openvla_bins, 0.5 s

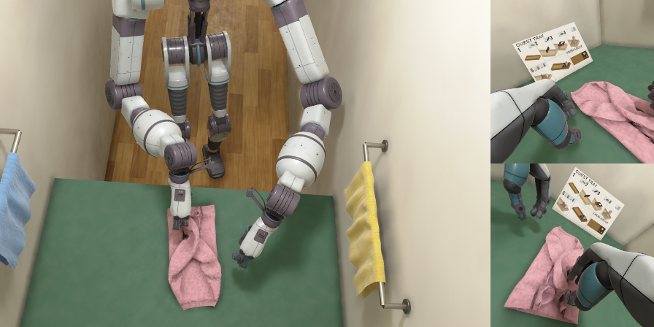R -214 180 1596, -11 46 88, -7 88 -46, 25, tips 22 36 153, 30 81 155, 6 81 154. L -17 282 1530, -36 36 86, 28 -84 47, 30, tips 21 -33 153, 30 -83 155, 6 -83 155. Base. Camera 2385, 11 -45 -88

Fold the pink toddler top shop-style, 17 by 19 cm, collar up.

123 150 102 129 122 117 53 128 128 128 128 128 128 128 128 128 128 128 128 128 128 128 65 128 128 128 128 128 128 128 128 128 128 128 128
